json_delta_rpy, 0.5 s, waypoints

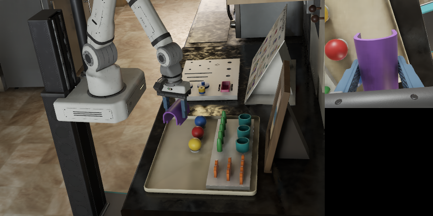R 417 -218 87, 0 -1 -100, -98 21 0, 55. Base. Camera 871 -1665 939, -29 83 -48, 96 27 -11

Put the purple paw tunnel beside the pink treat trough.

{"arm": {"position": {"x": 38.0, "y": 101.5, "z": 26.1}, "rotation": {"roll": -0.2, "pitch": 0.5, "yaw": 5.7}, "grip": 0.41}}
